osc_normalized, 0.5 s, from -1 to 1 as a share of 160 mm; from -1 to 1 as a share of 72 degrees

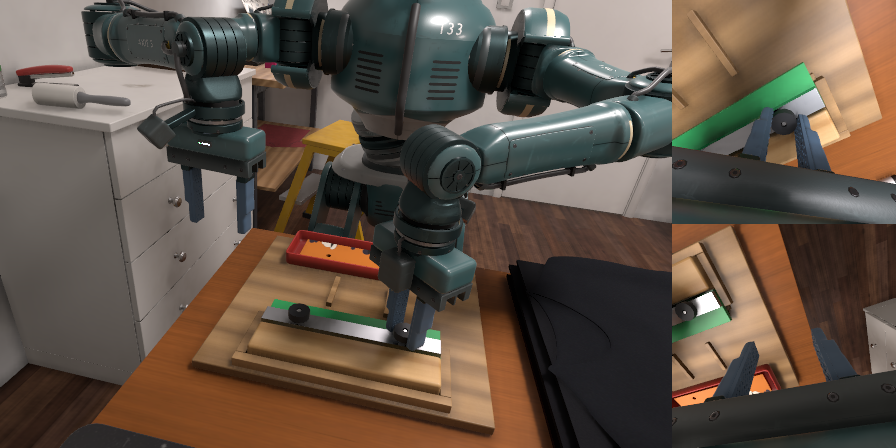R 452 -199 126, 0 1 -100, -12 -99 -1, 60. L 515 60 54, 0 0 -100, 69 73 0, 26. Base. Camera 936 34 400, -88 -14 -46, -20 98 8

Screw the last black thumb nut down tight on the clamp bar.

[0.000, 0.000, 0.000, 0.000, 0.000, 0.000, -0.09, 0.000, 0.001, 0.006, 0.000, -0.001, 0.300, 0.26, 0.000, 0.000, 0.000]
